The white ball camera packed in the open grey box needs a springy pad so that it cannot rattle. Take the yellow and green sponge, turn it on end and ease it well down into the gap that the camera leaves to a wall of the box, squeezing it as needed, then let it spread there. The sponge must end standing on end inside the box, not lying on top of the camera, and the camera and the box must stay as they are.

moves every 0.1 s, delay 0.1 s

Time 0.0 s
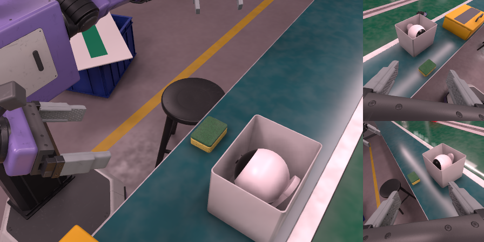C547 R465602338573549548551507414094e344590296 L523605444509557418400508495094e464627525

hold
L500506497500502500500
L501516492501505501500
L504531485501510501500
L507543479502514501500
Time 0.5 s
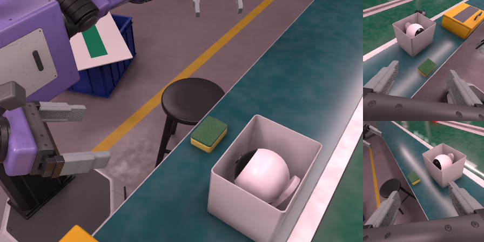C547 R465602338573549547551507414094e344590296 L523612441502558419400507503094e465627525

L508551475502517502500
L509554474502518502500
L509554474502518502500
L509555475502517501500
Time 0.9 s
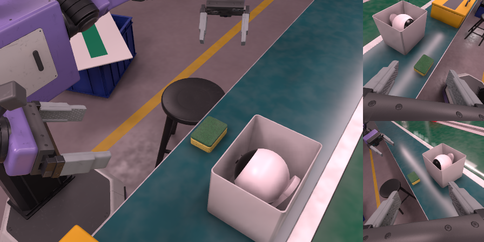C547 R465602338573549547551507414094e344590296 L527631432483560422403505525094e469622522

L508555475502517501500
L507555475502517502500
L504555474502518502500
L500555474502518502500
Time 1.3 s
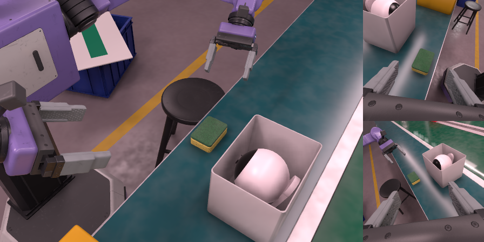C547 R465602338573549547551507414094e344589296 L529650423465561429411501545094e479611514

L497549476501516501500
L494540481501513501500
L493526487501508500500
hold
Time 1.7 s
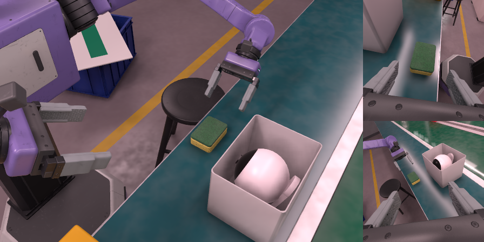C547 R465602338573549547551507414094e344590296 L527663417455561435418500557094e488607502

hold
L500500500500500500500
hold
hold
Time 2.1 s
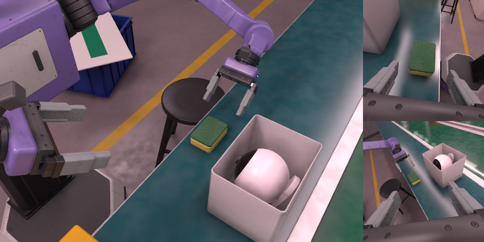C547 R465602338573549547551507414094e344590296 L527664416454562436419500558094e489607501

L499501499
L496508495
L493516491
L490524486
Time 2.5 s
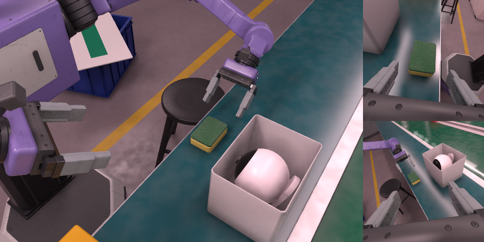C547 R465602338573549547551507414094e344590296 L526667414454562436419500558094e489607501

L489527484
L490525486
L492519490
L495512494
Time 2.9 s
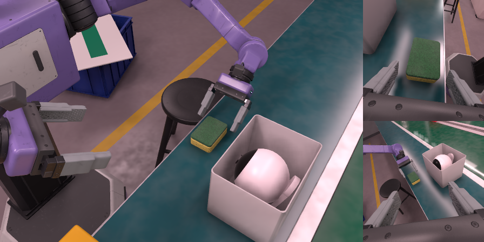C547 R465602338573549547551507414094e344590296 L522675410454561436419500558094e491609498

L497507496
hold
hold
hold
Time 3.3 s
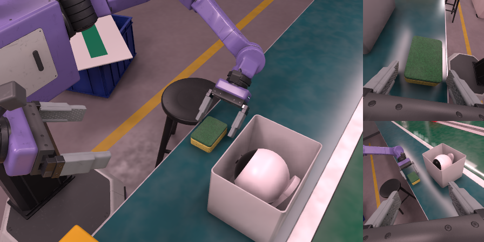C547 R465602338573549547551507414094e344590296 L522676409454562436419500558094e491609497

L500500500500500500464
hold
hold
hold
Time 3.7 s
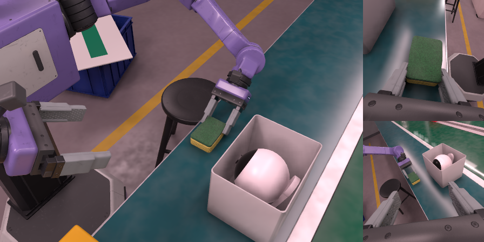C547 R465602338573549548551507414094e344590296 L522676409454561436419500558059e491609497

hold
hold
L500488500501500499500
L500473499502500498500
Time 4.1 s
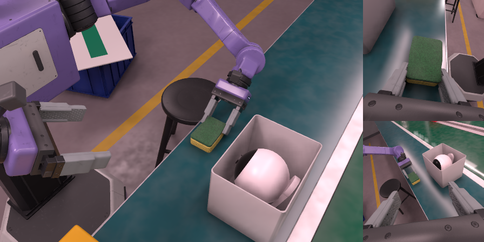C547 R465602338573549547551507414094e344590296 L522676409454562436419500558059e491609497

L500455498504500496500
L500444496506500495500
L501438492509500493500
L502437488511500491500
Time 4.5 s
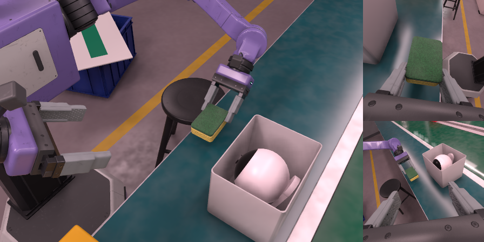C547 R465602338573549548551507414094e344590296 L522658408458568440418501558063e489603500

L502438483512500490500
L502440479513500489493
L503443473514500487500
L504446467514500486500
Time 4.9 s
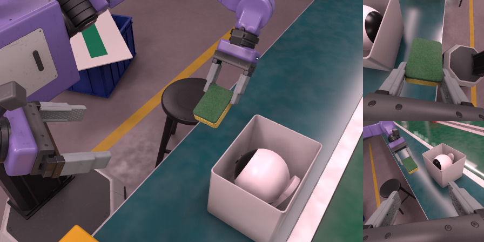C547 R465602338573549547551507414094e344590296 L523637401468582452419502558065e489591493

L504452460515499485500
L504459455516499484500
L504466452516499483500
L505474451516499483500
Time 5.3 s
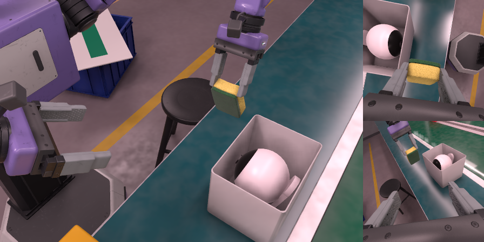C547 R465602338573549547551507414094e344589296 L525620384487595472419506558057e488576473

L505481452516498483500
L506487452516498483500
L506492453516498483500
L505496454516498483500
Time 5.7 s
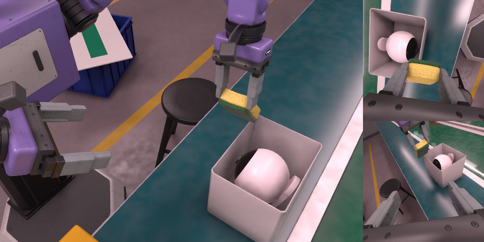C547 R465602338573549547551507414094e344589296 L527616367506599491419510558057e482570447

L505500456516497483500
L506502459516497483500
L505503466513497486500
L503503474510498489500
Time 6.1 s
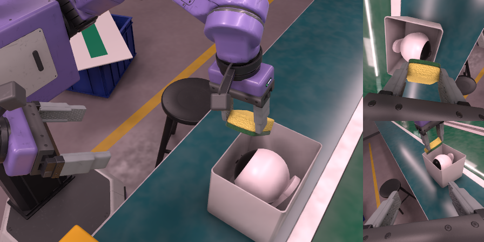C547 R465602338573549547551507414094e344589296 L529616355523597509419514557057e472579420

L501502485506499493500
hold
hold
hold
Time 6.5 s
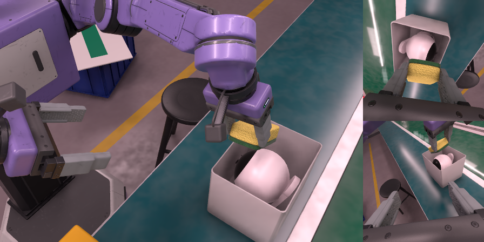C547 R465602338573549547551507414094e344589296 L529616351528595514420516557057e468588410

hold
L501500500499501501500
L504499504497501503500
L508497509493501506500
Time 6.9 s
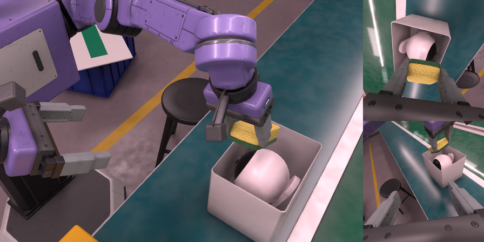C547 R465602338573549548551507414094e344590296 L530617351527595513420515558057e469587411

L513495516488502510500
L515493520485503513500
L517493523483503515500
L518493523482503515500
